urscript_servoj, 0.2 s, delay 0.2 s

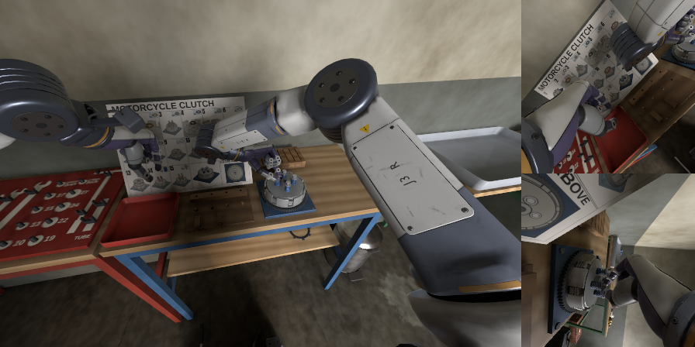R joints 112 -3 -131 72 -84 116 -92, 538 -137 934, -51 -57 -64, 69 -72 8, 0, tips 14 36 124, 16 56 125, 6 45 64, -10 43 57, -22 41 51. L joints 119 57 -97 121 84 -73 53, 497 176 1033, 0 0 -100, -97 26 0, 11, tips 15 -28 124, 15 -66 126, 7 -43 74, -10 -40 66, -22 -39 59. Torso joints 586. Base. Camera 133 -15 1306, 75 -13 -65, -18 -98 0
servoj([1.9589, -0.0598, -2.2813, 1.2564, -1.4658, 2.0162, -1.6040]) # right
rq_move(255) # right
set_thumb([0.014, 0.036, 0.124]) # right
set_index([0.016, 0.056, 0.125]) # right
set_middle([0.006, 0.045, 0.064]) # right
set_ring([-0.010, 0.043, 0.057]) # right
set_little([-0.022, 0.041, 0.051]) # right
servoj([2.0725, 0.9870, -1.6864, 2.1167, 1.4589, -1.2762, 0.9205]) # left
rq_move(225) # left
set_thumb([0.015, -0.028, 0.124]) # left
set_index([0.015, -0.066, 0.126]) # left
set_middle([0.007, -0.043, 0.074]) # left
set_ring([-0.010, -0.040, 0.066]) # left
set_little([-0.022, -0.039, 0.059]) # left
set_torso([0.586])
set_base([0.000, 0.000, 0.0000])

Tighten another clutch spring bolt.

servoj([1.9568, -0.0596, -2.2817, 1.2542, -1.4640, 2.0163, -1.6025]) # right
rq_move(248) # right
set_thumb([0.014, 0.033, 0.124]) # right
set_index([0.015, 0.060, 0.125]) # right
set_middle([0.006, 0.045, 0.063]) # right
set_ring([-0.010, 0.043, 0.056]) # right
set_little([-0.022, 0.041, 0.052]) # right
rq_move(224) # left
set_little([-0.021, -0.039, 0.060]) # left
